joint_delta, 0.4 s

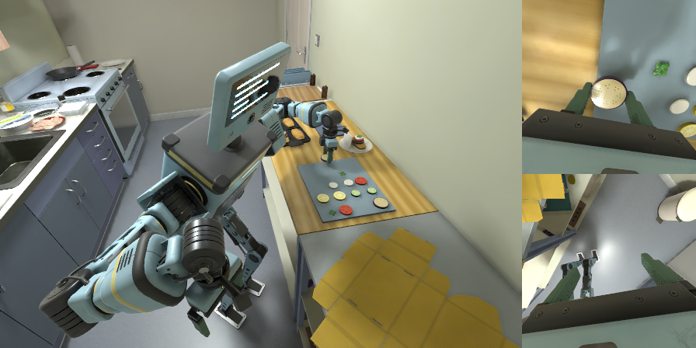R joints 156 76 -95 113 112 -115 41, 378 -411 256, 0 0 -100, 0 -100 0, 110. L joints -41 74 75 127 89 -96 58, 308 493 57, 0 -1 -100, 59 -81 1, 60. Torso joints 388. Base. Camera 613 -578 823, -43 65 -62, 86 52 -6

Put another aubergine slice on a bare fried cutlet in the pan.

R501499501500500499500500 L487340564480477446318499
